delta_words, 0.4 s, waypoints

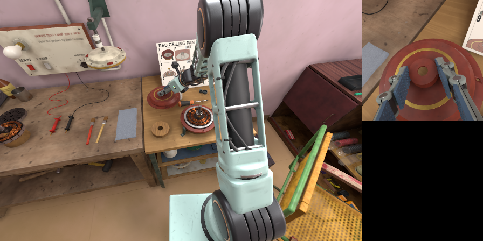R -97 536 644, -61 68 41, 56 0 83, 45. Base. Camera 669, 0 78 62, 100 0 0

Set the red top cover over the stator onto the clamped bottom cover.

R right 117 up 78 near 80 tipaway 0 close 14 B500500500
